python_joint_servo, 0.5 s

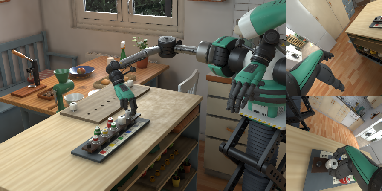R joints 109 71 -113 73 -46 81 89, 475 -411 75, -1 -1 -100, 7 100 -1, 31, tips 15 23 124, 24 69 125, 6 69 126, -10 43 56, -22 42 51. L joints 107 58 -66 121 79 -98 60, 443 170 298, 0 0 -100, -100 0 0, 96, tips 15 12 123, 21 -106 124, 4 -106 125, -13 -107 122, -28 -104 102. Torso joints 261. Base. Camera 1334 762 747, -58 -72 -38, -77 63 -2
right.servo_j([1.911, 1.243, -1.974, 1.279, -0.801, 1.409, 1.552])
right.gripper.move(0.031)
right.move_thumb(0.015, 0.023, 0.124)
right.move_index(0.024, 0.069, 0.125)
right.move_middle(0.006, 0.069, 0.126)
right.move_ring(-0.010, 0.043, 0.056)
right.move_little(-0.022, 0.042, 0.051)
left.servo_j([1.876, 1.007, -1.158, 2.118, 1.385, -1.714, 1.050])
left.gripper.move(0.096)
left.move_thumb(0.015, 0.012, 0.123)
left.move_index(0.021, -0.106, 0.124)
left.move_middle(0.004, -0.106, 0.125)
left.move_ring(-0.013, -0.107, 0.122)
left.move_little(-0.028, -0.104, 0.102)
torso.move(0.261)
base.move(0.000, 0.000, 0.000)

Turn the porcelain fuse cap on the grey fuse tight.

right.servo_j([1.963, 1.462, -1.965, 1.574, -1.004, 1.064, 2.135])
right.gripper.move(0.016)
right.move_thumb(0.016, 0.040, 0.120)
right.move_index(0.023, 0.062, 0.124)
right.move_middle(0.006, 0.060, 0.123)
right.move_ring(-0.010, 0.042, 0.056)
right.move_little(-0.021, 0.041, 0.051)
left.servo_j([1.876, 1.006, -1.159, 2.117, 1.384, -1.714, 1.049])
